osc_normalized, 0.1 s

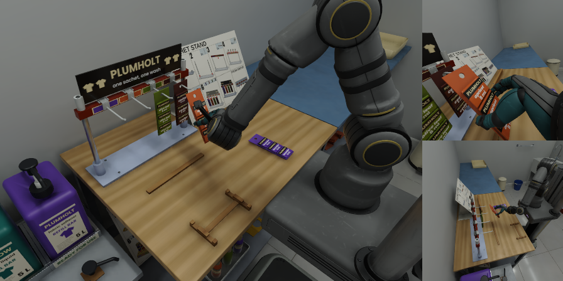R 479 59 176, 83 -2 -55, -2 -100 0, 53, tips 13 7 104, 18 73 105, 3 74 105. Base. Camera 35 549 628, 50 -60 -63, -74 -67 4

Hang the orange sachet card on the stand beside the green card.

[0.006, 0.092, -0.009, -0.002, -0.111, 0.003, 0.04, 0.000, 0.000, 0.000, 0.000, 0.000, 0.000, 0.000, 0.000, 0.000, 0.000, 0.000, 0.000]
